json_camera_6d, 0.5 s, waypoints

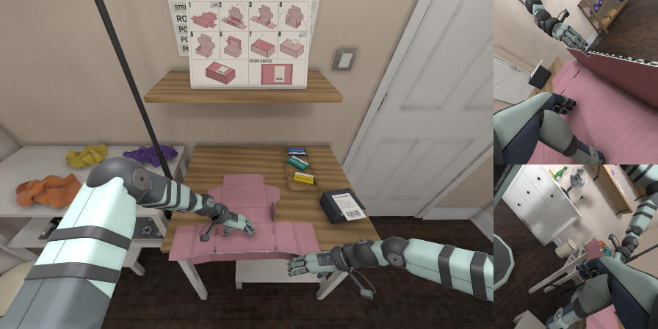R 187 349 599, -24 71 66, -97 -20 -14, 81, tips 12 -10 103, 18 89 104, 3 90 105, -11 90 102. L -31 259 702, 3 73 68, -100 5 -1, 81, tips 13 10 103, 18 -89 104, 4 -89 105, -11 -90 102. Base. Head 0 42. Camera 1455, 0 -74 -67
{"right": {"position": [0.187, 0.349, 0.599], "rotation": [-0.039, 0.677, -0.735, -0.969, -0.205, -0.137], "gripper": 0.081, "thumb": [0.012, -0.010, 0.103], "index": [0.018, 0.089, 0.104], "middle": [0.003, 0.090, 0.105], "ring": [-0.011, 0.090, 0.102]}, "left": {"position": [-0.031, 0.259, 0.702], "rotation": [0.038, 0.678, -0.734, -0.999, 0.047, -0.008], "gripper": 0.081, "thumb": [0.013, 0.010, 0.103], "index": [0.018, -0.089, 0.104], "middle": [0.004, -0.089, 0.105], "ring": [-0.011, -0.090, 0.102]}, "base": [0.000, 0.000, 0.000], "head": [0.002, 0.732]}

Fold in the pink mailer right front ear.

{"right": {"position": [0.195, 0.350, 0.602], "rotation": [-0.005, 0.669, -0.743, -0.977, -0.161, -0.138], "gripper": 0.081, "thumb": [0.013, -0.010, 0.104], "index": [0.018, 0.089, 0.104], "middle": [0.003, 0.089, 0.105], "ring": [-0.011, 0.090, 0.102]}, "left": {"position": [-0.034, 0.271, 0.706], "rotation": [0.037, 0.666, -0.745, -0.999, 0.026, -0.027], "gripper": 0.071, "thumb": [0.013, 0.006, 0.103], "index": [0.018, -0.089, 0.104], "middle": [0.005, -0.083, 0.107], "ring": [-0.011, -0.090, 0.102]}, "base": [0.000, 0.000, 0.000], "head": [0.002, 0.731]}
